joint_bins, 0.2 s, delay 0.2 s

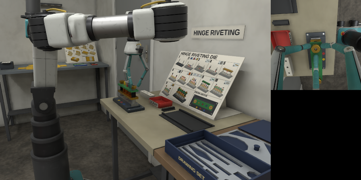R joints 100 43 -87 119 -84 93 107, 403 -92 128, 0 1 -100, -86 52 0, 33, tips 0 -23 199, 20 11 200, -20 12 200. Torso joints 281. Base. Camera 28 -931 356, 40 88 -27, 91 -42 0

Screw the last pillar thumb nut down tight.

125 128 131 127 128 130 41 49 128 128 128 128 128 128 128 128 128 128 128 128 128
